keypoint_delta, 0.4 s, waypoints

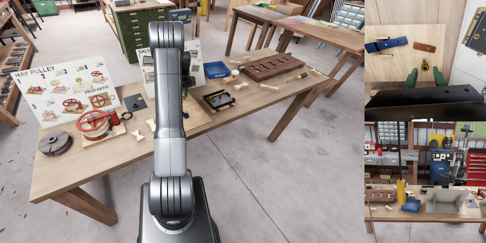R 8 607 784, 0 100 0, -51 0 86, 40. Base. Camera 663, 0 74 67, 100 0 0

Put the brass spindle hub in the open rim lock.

R501529500502500502498500499 B500500500
